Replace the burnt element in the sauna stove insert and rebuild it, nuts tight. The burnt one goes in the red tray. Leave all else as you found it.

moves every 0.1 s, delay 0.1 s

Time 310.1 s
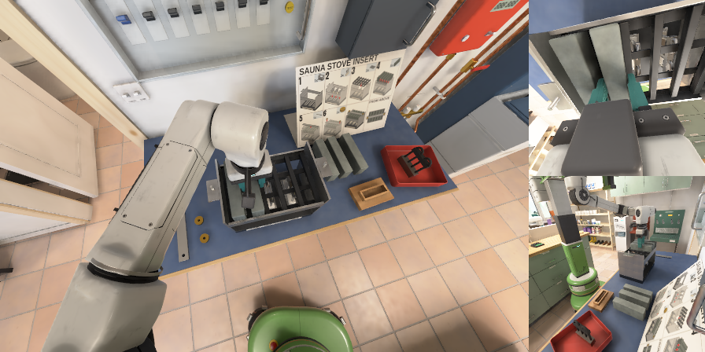C566 R492614294500600500597500523039e462554217

R522480514
R535486521
R544493526e511497545
R548497529500499500500
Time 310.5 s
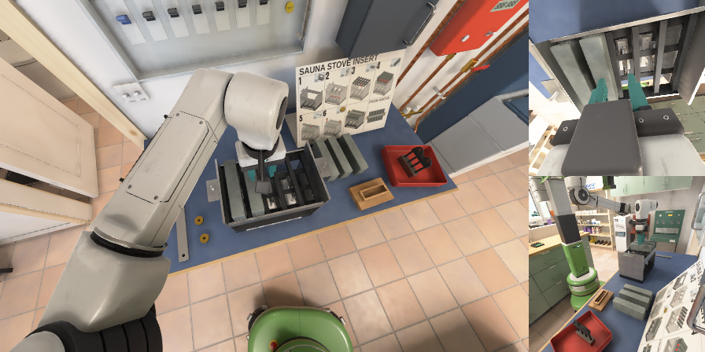C566 R500606300500600500597500523039e462552227

R547498529
R547498528
R548499528
R548500529e528498545
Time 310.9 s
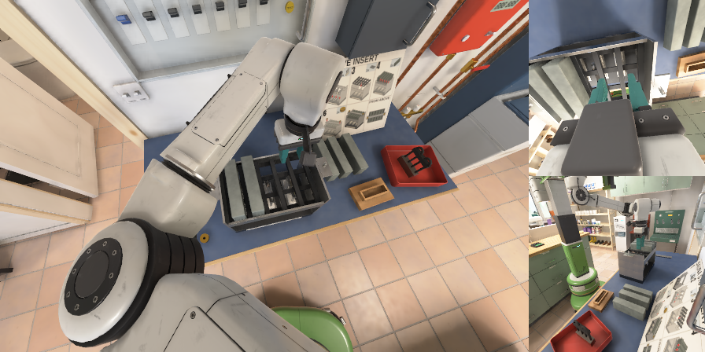C566 R521605312500600500597500524039e470552248

R548501529501499500500e531497543
R547505528e533500539
R546512527
R541523525
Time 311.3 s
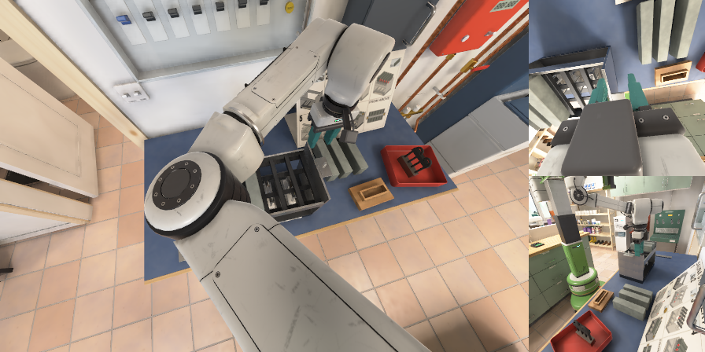C566 R541606325500600500597500525039e484552267

R535533522
R526542516500499500500
R519548512e524520507
R512550508e518519502
